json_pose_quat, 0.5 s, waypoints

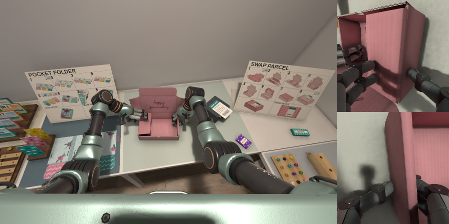R 527 -58 815, -16 28 -95, 5 96 28, 3, tips 0 -6 141, 12 14 146, -12 15 144. L 523 149 869, 1 -62 -78, 0 78 -62, 50, tips 0 33 145, 12 -37 146, -12 -32 146. Base. Head 0 56. Camera 122 1 1546, 56 0 -83, 0 -100 0
{"right": {"position": [0.527, -0.058, 0.815], "rotation": [0.083, -0.014, -0.986, -0.142], "gripper": 0.003, "thumb": [0.000, -0.006, 0.141], "index": [0.012, 0.014, 0.146], "middle": [-0.012, 0.015, 0.144]}, "left": {"position": [0.523, 0.149, 0.869], "rotation": [0.005, -0.003, 0.944, -0.329], "gripper": 0.050, "thumb": [0.000, 0.033, 0.145], "index": [0.012, -0.037, 0.146], "middle": [-0.012, -0.032, 0.146]}, "base": [0.000, 0.000, 0.000], "head": [0.001, 0.979]}

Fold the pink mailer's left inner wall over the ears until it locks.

{"right": {"position": [0.526, -0.057, 0.811], "rotation": [0.096, -0.016, -0.986, -0.135], "gripper": 0.000, "thumb": [0.000, 0.011, 0.131], "index": [0.012, -0.006, 0.136], "middle": [-0.012, -0.004, 0.137]}, "left": {"position": [0.523, 0.147, 0.840], "rotation": [0.002, -0.004, 0.962, -0.272], "gripper": 0.038, "thumb": [0.000, 0.028, 0.144], "index": [0.012, -0.030, 0.145], "middle": [-0.012, -0.026, 0.145]}}
